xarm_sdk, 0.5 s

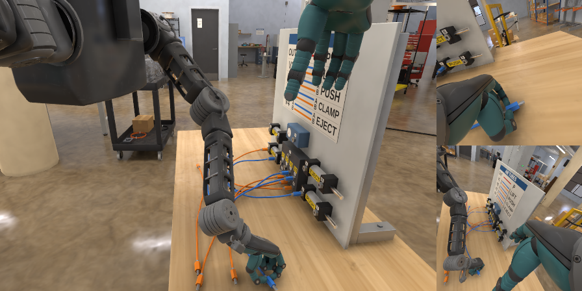R 511 -244 513, -17 7 -98, 39 92 0, 96, tips 15 -12 123, 21 106 124, 4 106 125, -13 107 122. L 486 -127 3, 17 -21 -96, -78 -62 0, 1, tips 18 -35 106, 19 -59 108, 6 -44 65, -10 -41 57. Base. Camera 478 -629 575, -22 90 -38, 97 24 0
right.set_servo_cartesian([511.5, -243.6, 513.1, -179.9, -10.4, 157.1])
right.set_gripper_position(850)
right.move_thumb(15.0, -12.1, 123.1)
right.move_index(21.1, 105.7, 124.2)
right.move_middle(4.0, 106.3, 125.3)
right.move_ring(-12.5, 106.7, 121.6)
left.set_servo_cartesian([485.5, -127.4, 2.9, -180.0, -15.8, -51.6])
left.set_gripper_position(7)
left.move_thumb(17.8, -35.3, 105.8)
left.move_index(18.8, -58.7, 107.8)
left.move_middle(6.2, -43.5, 64.6)
left.move_ring(-9.9, -41.2, 57.3)
base.move(0.0, 0.0, 0.0)

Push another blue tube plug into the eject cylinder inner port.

right.set_servo_cartesian([511.8, -243.3, 513.2, -179.9, -10.4, 157.1])
right.move_thumb(14.9, -12.0, 123.1)
left.set_servo_cartesian([484.9, -89.7, 77.0, -182.5, -15.5, -42.2])
left.set_gripper_position(0)
left.move_thumb(20.4, -55.2, 93.5)
left.move_index(22.4, -38.7, 94.1)
left.move_middle(6.2, -44.5, 62.9)
left.move_ring(-10.0, -42.9, 55.8)
base.move(0.1, 0.0, 0.0)
